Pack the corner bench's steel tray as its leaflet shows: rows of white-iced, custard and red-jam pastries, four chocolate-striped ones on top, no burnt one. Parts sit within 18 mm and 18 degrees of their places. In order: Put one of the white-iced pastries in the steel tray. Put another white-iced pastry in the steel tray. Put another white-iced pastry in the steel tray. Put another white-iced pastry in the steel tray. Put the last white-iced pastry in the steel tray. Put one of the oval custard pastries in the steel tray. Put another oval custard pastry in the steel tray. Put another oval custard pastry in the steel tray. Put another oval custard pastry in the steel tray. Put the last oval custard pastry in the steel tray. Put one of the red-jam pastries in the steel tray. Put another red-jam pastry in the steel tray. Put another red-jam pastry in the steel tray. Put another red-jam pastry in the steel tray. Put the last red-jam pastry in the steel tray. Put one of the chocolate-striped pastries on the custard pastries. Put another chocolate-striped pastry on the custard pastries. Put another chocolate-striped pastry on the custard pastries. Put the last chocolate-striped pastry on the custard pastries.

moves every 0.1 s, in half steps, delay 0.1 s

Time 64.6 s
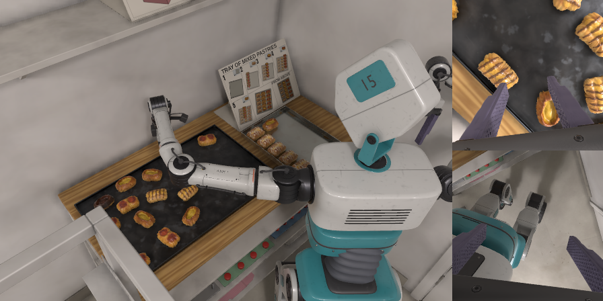C545 R645724473487598485598515516128e721676455 L440780508503600501515501401062e467720439

L422522453499512504500
L440530463499510504500
L460532476499506504500
L480522489
hold
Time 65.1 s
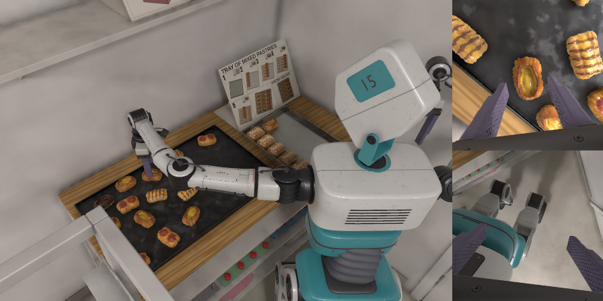C545 R645724473487598485598515516128e721676455 L423787498501600500506500400062e466721436

hold
hold
L506524502500502500500
L509546502500504500500
L506546502
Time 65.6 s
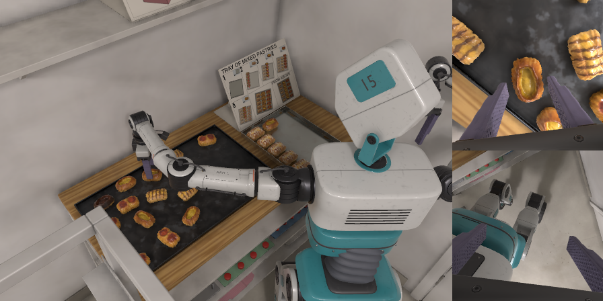C545 R645724473487598485598515516128e721676455 L424791498500600500505500400062e466721436

L502532501
L500518500
hold
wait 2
L500500500500500500484
hold
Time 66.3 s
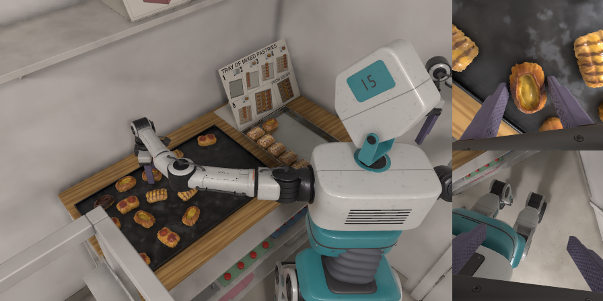C545 R645724473487598485598515516128e721676455 L424797498500600500504500400062e466722436

hold
hold
hold
hold
hold
hold
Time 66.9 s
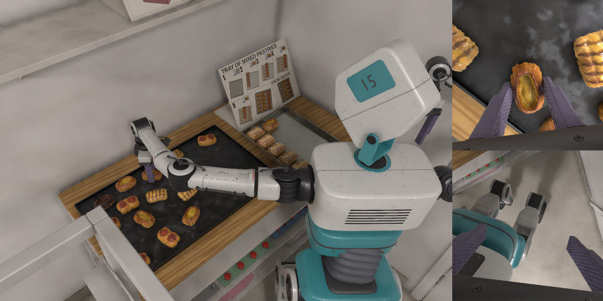C545 R645724473487598485598515516128e721676455 L424797498500600500504500400048e466722436

L500480500
L504458501
L517438508499496502500
L533432516499492502500
L562446529500490500500
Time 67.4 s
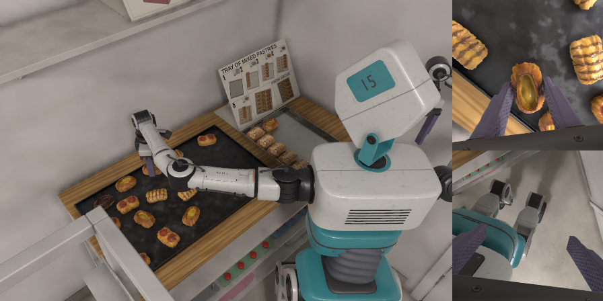C545 R645724473487598485598515516128e721676455 L427787500500600500506500400047e466721435

L587466539500488500500
L598480545500486500500
L599486546500486497500
Re500502500 L601490547500488497500e503496528
L602494548500488497500
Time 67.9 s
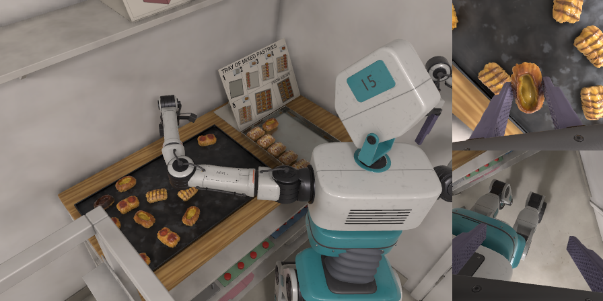C545 R645724473487598485598515516128e721676455 L451779510499600500518500402047e466720437

L601494547500486500500
L601498547500486500500
L601496547501486498500
L599496546500486497500
L599498546500486497500
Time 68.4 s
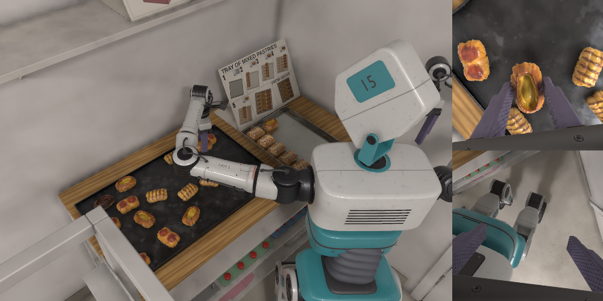C545 R645724473487598485598515516128e721677455 L478778523499600500531500405047e469720448

L601500547501488498500
L601502547500488500500
L601502547500486500500e536498567
L601502547501486498500e542494569
L601500547501486498500
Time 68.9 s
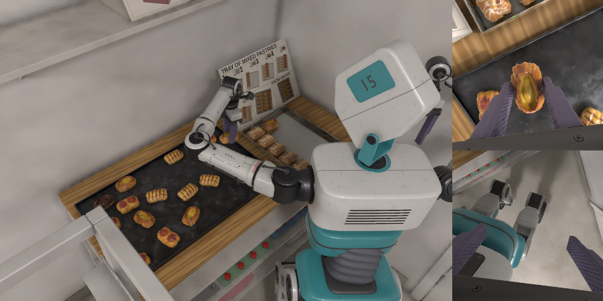C545 R645724473487598485598515516128e721677455 L506778536499600500543500410047e477721466

L598502547501486498500
L598504547500488500500
L601504547500488500500
L601506547501486498500
L599508546503486500500
